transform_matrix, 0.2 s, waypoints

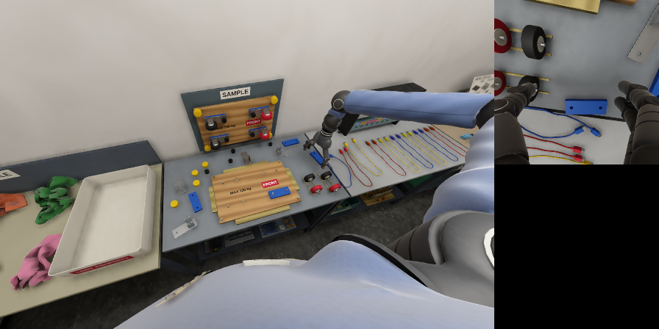R 673 -562 103, 0 0 -100, 99 16 0, 137, tips 0 -81 177, 15 78 178, -15 78 179. Camera 129 -26 862, 60 -13 -79, -22 -98 0
matrix: -0.162 0.987 0.001 0.673 0.987 0.162 0.000 -0.562 0.000 0.001 -1.000 0.103; gripper: 0.137; thumb: 0.000 -0.081 0.177; index: 0.015 0.078 0.178; middle: -0.015 0.078 0.179

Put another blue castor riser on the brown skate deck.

matrix: -0.181 0.983 0.009 0.697 0.983 0.181 -0.005 -0.605 -0.006 0.008 -1.000 0.095; index: 0.015 0.079 0.178; middle: -0.015 0.079 0.178
